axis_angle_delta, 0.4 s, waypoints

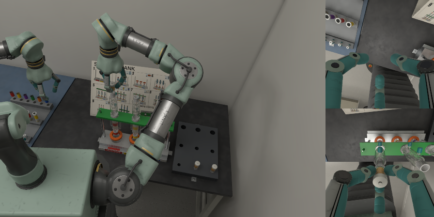R 431 -133 393, 0 0 -100, -64 -76 0, 18, tips 0 -16 147, 15 9 146, -15 9 147. L 497 159 269, 0 -1 -100, 64 -77 0, 44, tips 0 30 147, 26 -15 147, -26 -15 147. Base. Camera -226 -254 1008, 67 -9 -74, -2 -99 10

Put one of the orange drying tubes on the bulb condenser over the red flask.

right position: 0.0 0.0 0.2; gripper: 2.3; thumb: 0.0 -0.4 0.0; index: 0.2 0.1 0.0; middle: -0.3 0.1 0.0
left position: 0.0 0.0 0.0; rotation: 0.96 -0.25 0.08 0.1; gripper: 4.4; thumb: 0.0 0.0 0.0; index: 0.0 0.0 0.0; middle: 0.0 0.0 0.0
base: 0.0 0.0 0.0
